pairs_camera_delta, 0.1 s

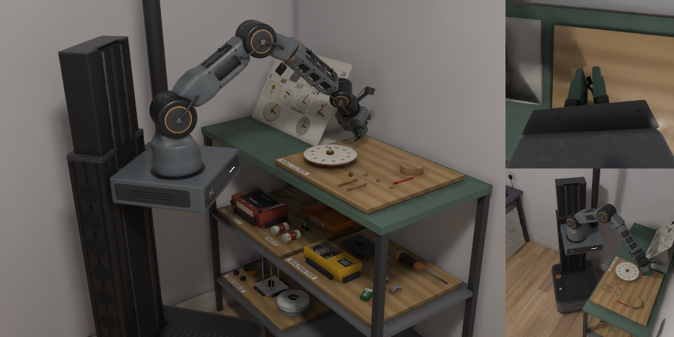R 355 -123 2026, 44 58 68, 74 20 -65, 12. Base. Camera 765, -4 -92 -39

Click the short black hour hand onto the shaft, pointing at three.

position x=-35 y=-6 z=-37 rotation rx=-5.3 ry=-21.1 rz=-7.2 grip=-12 | base forward=+0 left=+0 turn_left=+0.0
